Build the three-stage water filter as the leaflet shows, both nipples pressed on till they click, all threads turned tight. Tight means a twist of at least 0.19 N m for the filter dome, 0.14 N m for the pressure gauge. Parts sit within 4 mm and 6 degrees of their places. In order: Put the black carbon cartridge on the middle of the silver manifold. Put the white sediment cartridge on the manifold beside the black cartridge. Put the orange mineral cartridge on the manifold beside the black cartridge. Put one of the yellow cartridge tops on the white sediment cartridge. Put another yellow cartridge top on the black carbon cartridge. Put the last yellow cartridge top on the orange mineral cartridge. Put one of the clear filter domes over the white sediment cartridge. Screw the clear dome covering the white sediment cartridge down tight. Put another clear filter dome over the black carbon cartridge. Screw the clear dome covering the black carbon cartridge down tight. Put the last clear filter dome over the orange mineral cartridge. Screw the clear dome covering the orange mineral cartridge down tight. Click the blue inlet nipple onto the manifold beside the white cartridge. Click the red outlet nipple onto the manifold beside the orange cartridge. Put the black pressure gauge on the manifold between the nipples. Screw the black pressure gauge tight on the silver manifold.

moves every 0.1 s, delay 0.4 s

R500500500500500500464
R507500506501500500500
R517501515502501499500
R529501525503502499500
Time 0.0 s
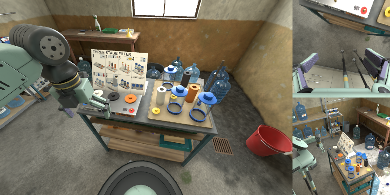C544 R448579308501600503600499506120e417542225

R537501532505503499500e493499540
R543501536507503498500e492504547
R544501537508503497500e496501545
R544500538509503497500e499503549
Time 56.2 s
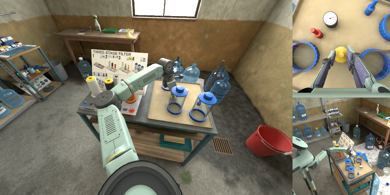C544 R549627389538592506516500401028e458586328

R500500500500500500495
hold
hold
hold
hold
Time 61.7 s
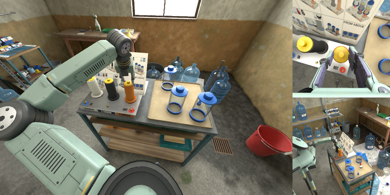C544 R473587378496592539600501507042e419558289

R552496482509508498500e506502512
R554497482509509498500
R552498482509508498500
R554498482510508498500
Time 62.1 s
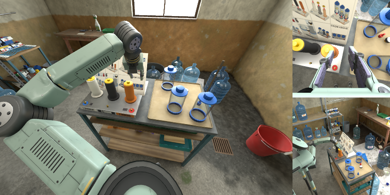C544 R489578372503588548600498498042e421555290

R552499482510508499500
R553499483510508499500
R552500484510507499500
R549502486509506499500
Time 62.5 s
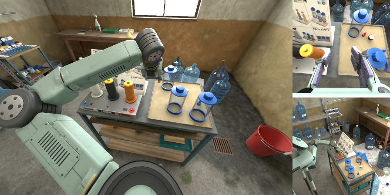C544 R508576366510581557599497488057e424553296

R538506490507505499500
R528508495505504499500
R513506499
R504502500501501500500
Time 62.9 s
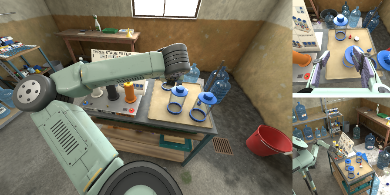C544 R532576358518571568597498476066e433548304

hold
R500500500
R500502501
R502511506
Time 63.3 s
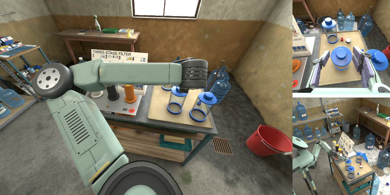C544 R544578355522566572596500471066e441545310

R503522512
R504525513499501500500
R503521511
R501511506
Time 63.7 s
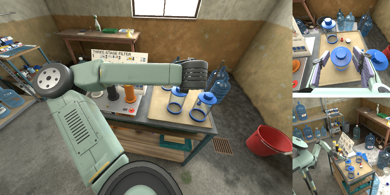C544 R544578355522565572596500470066e441546310

hold
R500500500
R500500500500500500468
hold
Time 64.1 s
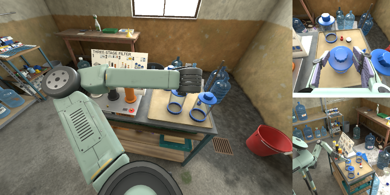C544 R546587360523566572595500470066e441550313

hold
hold
hold
hold
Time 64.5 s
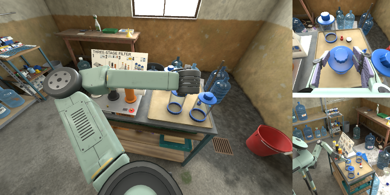C544 R546588360523566572595500470064e441550313

hold
hold
hold
R500500500500500500490
